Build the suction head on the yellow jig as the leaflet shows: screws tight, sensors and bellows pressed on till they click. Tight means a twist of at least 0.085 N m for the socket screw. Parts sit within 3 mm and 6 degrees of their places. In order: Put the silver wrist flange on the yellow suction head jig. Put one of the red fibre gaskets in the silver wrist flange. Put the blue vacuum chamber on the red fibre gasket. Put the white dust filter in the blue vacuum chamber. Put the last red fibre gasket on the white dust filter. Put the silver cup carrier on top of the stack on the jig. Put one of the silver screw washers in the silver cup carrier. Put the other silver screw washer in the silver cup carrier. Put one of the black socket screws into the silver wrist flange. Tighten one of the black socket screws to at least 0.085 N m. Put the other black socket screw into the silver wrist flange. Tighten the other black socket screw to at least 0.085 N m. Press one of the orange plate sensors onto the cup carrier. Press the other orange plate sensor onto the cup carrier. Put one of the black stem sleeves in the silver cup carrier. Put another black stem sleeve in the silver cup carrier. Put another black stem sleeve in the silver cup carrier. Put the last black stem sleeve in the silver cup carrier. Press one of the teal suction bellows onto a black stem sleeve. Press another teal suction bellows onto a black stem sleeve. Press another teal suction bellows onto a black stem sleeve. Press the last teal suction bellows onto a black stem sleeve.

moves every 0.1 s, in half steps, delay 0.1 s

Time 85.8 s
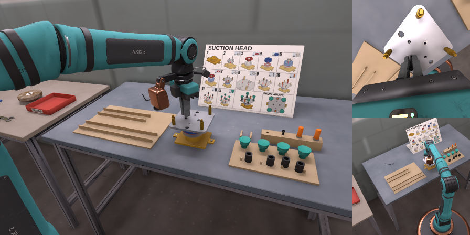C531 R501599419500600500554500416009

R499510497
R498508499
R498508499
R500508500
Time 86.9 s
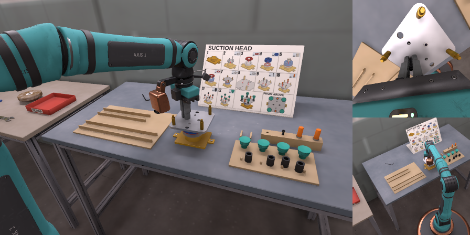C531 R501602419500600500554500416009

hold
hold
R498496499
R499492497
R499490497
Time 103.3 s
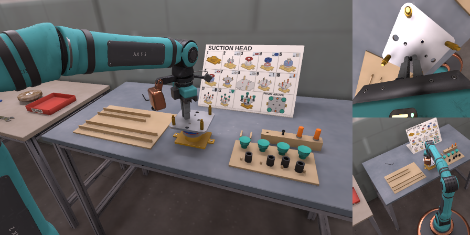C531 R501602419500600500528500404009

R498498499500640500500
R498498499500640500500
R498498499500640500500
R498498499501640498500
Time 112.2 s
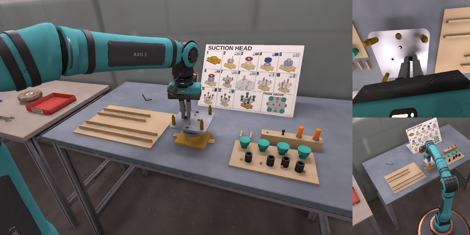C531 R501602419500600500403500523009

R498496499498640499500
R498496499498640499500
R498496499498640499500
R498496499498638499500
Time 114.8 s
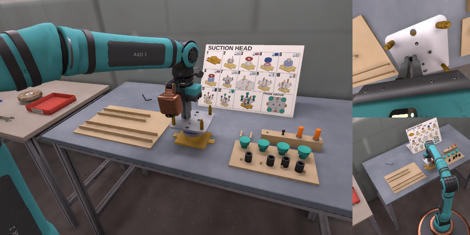C531 R501602419500600500587500450009

R498494499500372500500
R498498499500362500500
R498500499500360500500
R498498499500360500500
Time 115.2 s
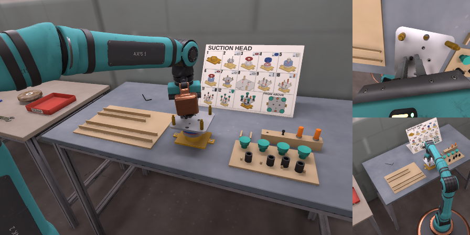C531 R501601419500600500600500510019

R498498499500360500500
R498498499500360500500
R499498497502360501500
R499498497503360499500
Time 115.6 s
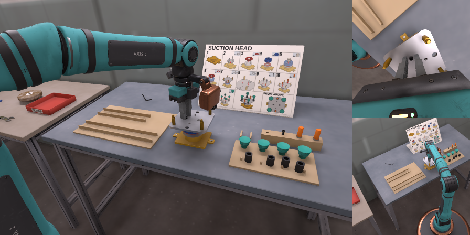C531 R501601419500600499559501580019

R499498497503360499500
R498498499501360498500
R498498499500362500500
R498498499500362500500
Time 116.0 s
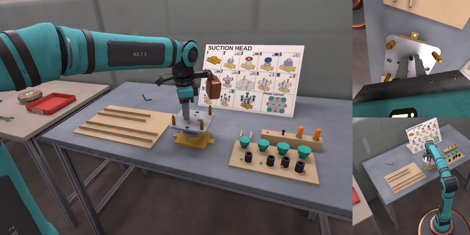C531 R501601419500600500480500598019

R498498499500360500500
R498496499502360501500
R498496499502360501500
R499498497502360501500
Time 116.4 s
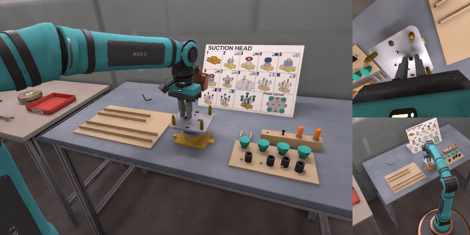C531 R501601419500600500414500552019

R499498497500360500500
R498498499500360500500
R498498499500360500500
R498498499500360500500
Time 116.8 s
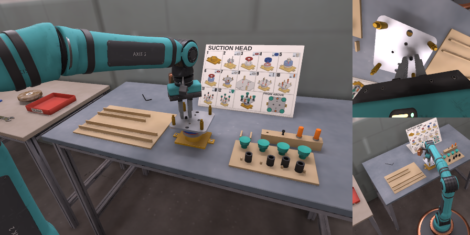C531 R501601419500600500402500481019

R498498499500362500500
R498498499500362500500
R500498500500360500500
R501498498500368500500
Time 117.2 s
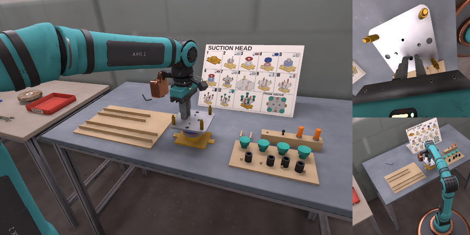C531 R501601419500600500447500415019

R498496499500406500500
R498498499
hold
R498498499500498500500
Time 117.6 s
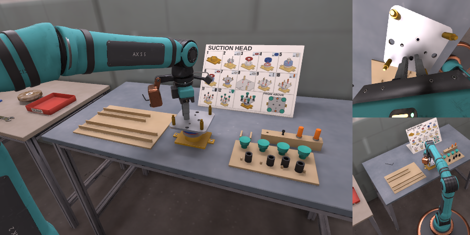C531 R501601419500600500516500401019

hold
hold
R499498497500546500481
R499498497500592500500
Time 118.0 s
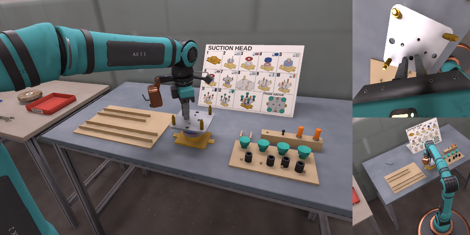C531 R501601419500600500517500401019

R498498499500630500500
R498498499500638500500
R498498499500640500500
R498498499500640500500
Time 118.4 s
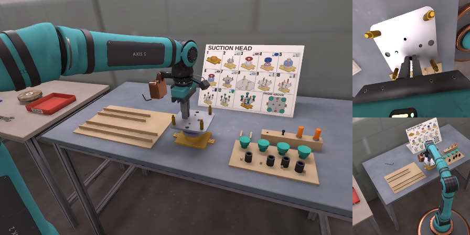C531 R501601419500600500447500415008

R498498499500640500500
R499498497500640500500
R499498497500640500500
R499498497500640500500
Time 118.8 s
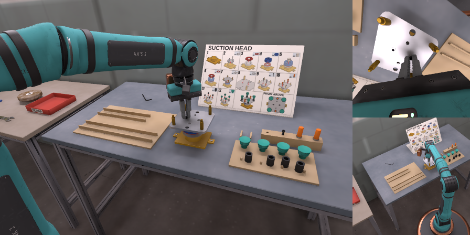C531 R501601419500600500402500482008

R498498499500640500500
R498498499501640498500
R498498499501640498500
R498496499500640500500
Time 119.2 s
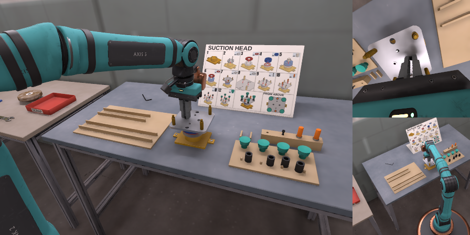C531 R501601419500600500420500561008

R498496499500640500500
R498496499500640500500
R497496498498640499500
R498496499498640499500
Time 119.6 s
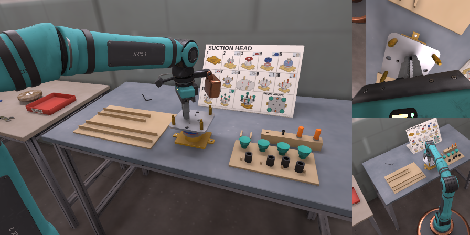C531 R501601419500600501491499600009

R498498499500640500500
R499498497500640500500
R498498499500640500500
R499498497499632502500
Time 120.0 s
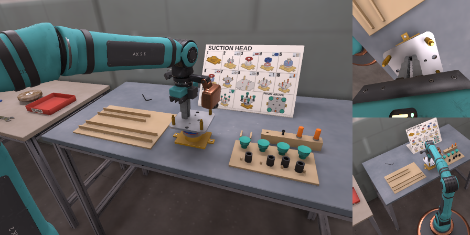C531 R501601419500600501567499574008

R498498499499594502500
R499498497499550502500
R497498498500516500500
hold
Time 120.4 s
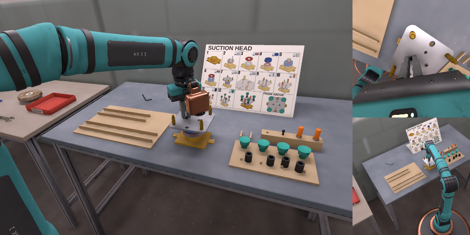C531 R501601419500600500595500531009

hold
R498498499500514500500
R498498499500528500500
R498498499500540500500
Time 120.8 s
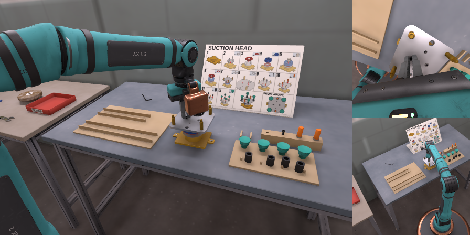C531 R501601419500600500596500527009

R498498499500544500500
R498498499500544500500
R497498498500544500500
R497498498500544500500
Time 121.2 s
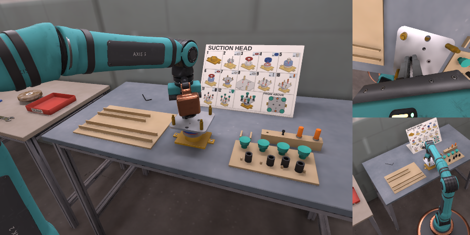C531 R501601419500600500600500501008

R497498498500540500500
R498498499499528502500
hold
hold
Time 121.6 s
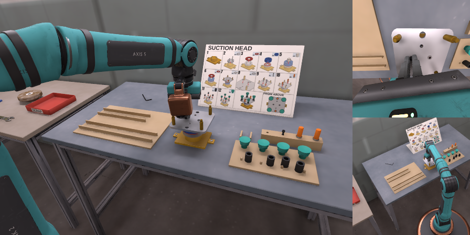C531 R501601419500600500598500480008

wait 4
R498500499
hold
hold
R498500499501502498518
hold
hold
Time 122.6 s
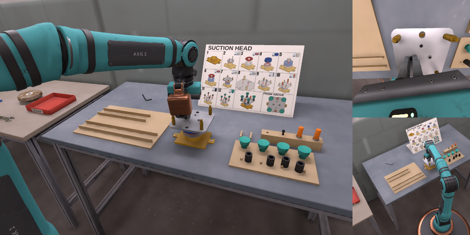C531 R501602419500600500598500479020

R498498499502500501500
R501484498502498501500
R504464498500496500500
R520444494500482500500
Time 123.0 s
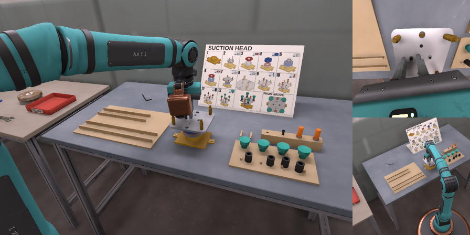C531 R501601419500600500598500479026

R547438489500462500500
R583444483500436500500
R614462479500412500500
R636478473500396500500
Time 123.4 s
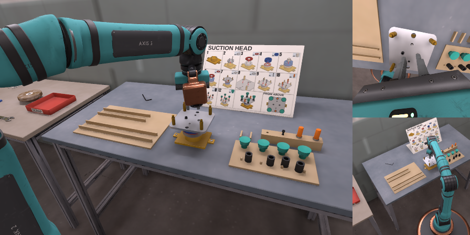C531 R510591417500600500600500504026

R644492469500388500500
R647500468501386498500
R648508469499386497500
R650512470499384497500
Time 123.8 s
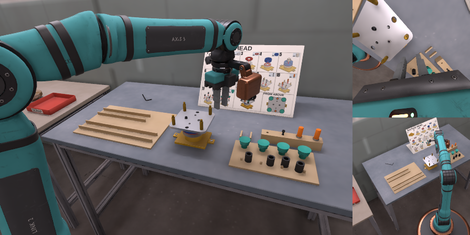C531 R535590413499600500577501564026

R653518470499382497500
R654522468501380498500
R654526468501380498500
R653530470501382498500
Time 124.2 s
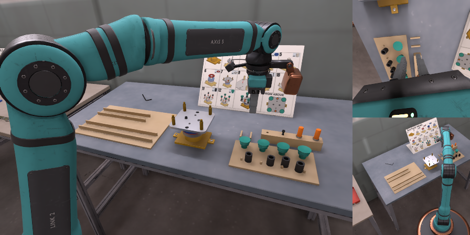C531 R561593407499600500517500599026

R636536473501394498500
R602544479501420498500
R562546487501448498500
R528544493
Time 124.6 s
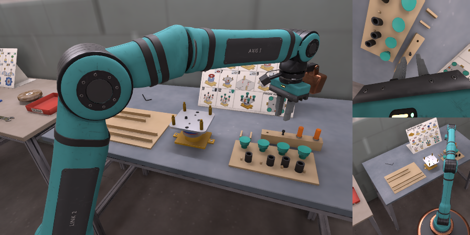C531 R583600403499600500460499591026

R508536498
R501526498
R498514499
R498506499
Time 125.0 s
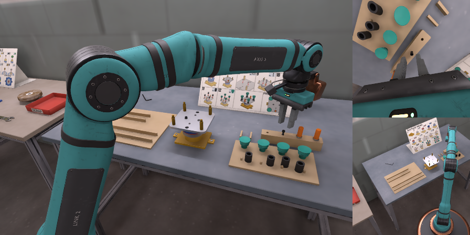C531 R585606403499600500453499588026

hold
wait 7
R496496500
hold
hold
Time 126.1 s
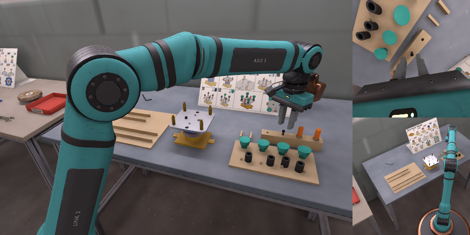C531 R585607402500600500453500589026

R497496501
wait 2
R497514501
R496528502
R496536502
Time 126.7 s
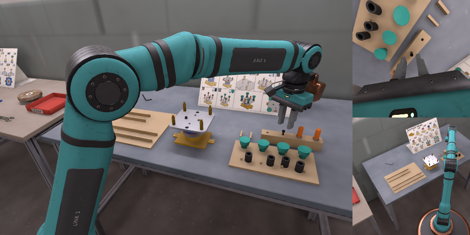C531 R585607403500600500453500589026

R496530502
R497516501
hold
R498500499
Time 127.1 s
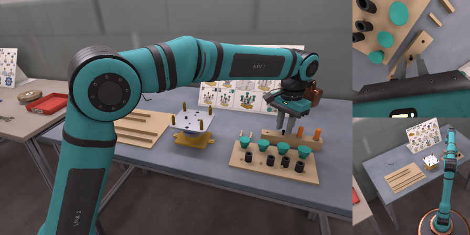C531 R585613403500600500453500589026

hold
hold
R498496499500500500474
hold
hold
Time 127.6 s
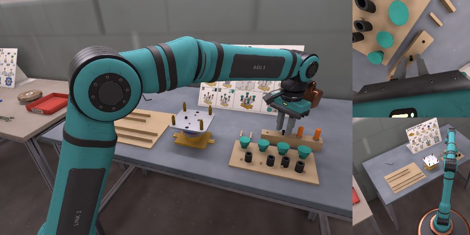C531 R585613403500600500453500589020

hold
R497484501
R497462501
R496438500
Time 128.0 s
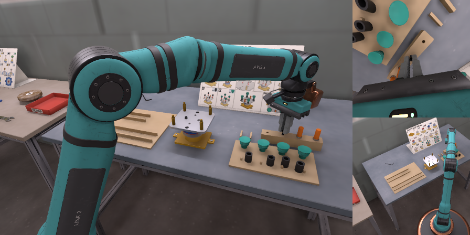C531 R585613403499600500453499589008

R497422498
R490418501498490499500
R477424502498472499500
R451434507500442500500
